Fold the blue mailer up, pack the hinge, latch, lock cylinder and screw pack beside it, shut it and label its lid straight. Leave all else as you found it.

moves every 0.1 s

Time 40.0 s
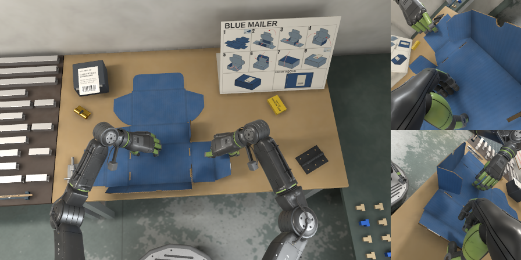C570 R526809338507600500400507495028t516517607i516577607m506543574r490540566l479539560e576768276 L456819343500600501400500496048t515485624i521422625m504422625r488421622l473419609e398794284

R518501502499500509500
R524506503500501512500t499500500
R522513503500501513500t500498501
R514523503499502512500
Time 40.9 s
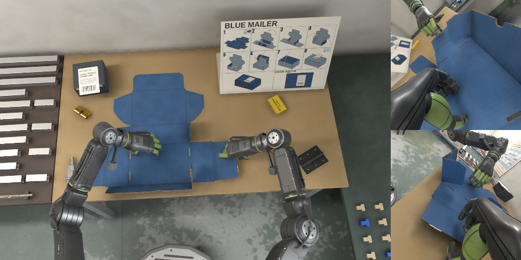C570 R535820339483598499402483499029t516517607i516577607m506543574r490540566l479539560e579778271 L456819343500600501400500496048t515485624i521421626m504421625r488421622l473419609e398794284

R499502501 Lt499497501
R494508501
R488513501e497504500 Lm501500500
R485508500e498502501 Li500495501
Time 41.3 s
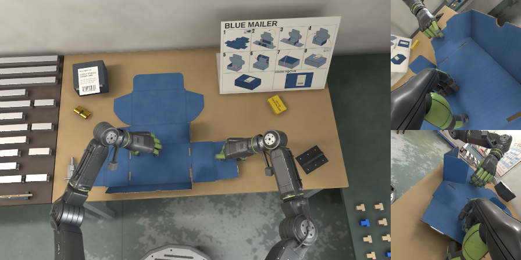C570 R532823339483598499402483499029t516517607i516577607m506543574r490540566l479539560e578779271 L456819343499600501400499496048t515485625i521421625m504422625r488421622l473419609e398794284

R486498501500501500500
R489489501
R492484501
R493482500
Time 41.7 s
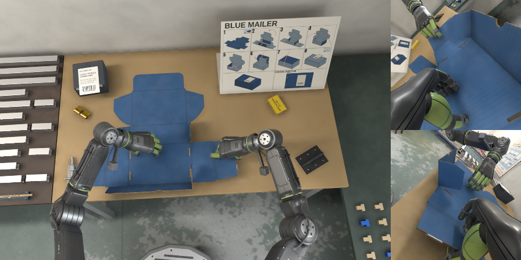C570 R528818338483598500402483500029t516517607i516577607m506543574r490540566l479539560e578778272 L456819343500600501400500496048t515485625i521422626m504422625r488421622l473419609e398794284

R493481500 Lt500496500
R490479501
R486478501
R481476500 Li501494500
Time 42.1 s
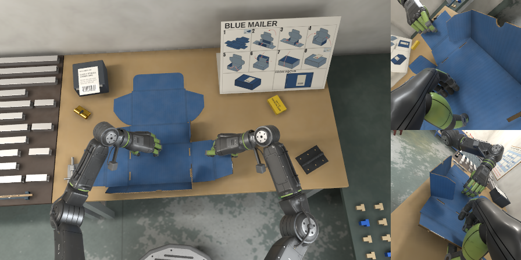C570 R524810338483598500402483500029t516516607i516577607m506543574r490540566l479539560e578775273 L456819343500600501400500496048t515485625i521422626m504422625r488421622l473419609e398794284

R479475500 Lt500496499
R477477500e495488507
R475479500t500500499
R473481500 Lm499500500
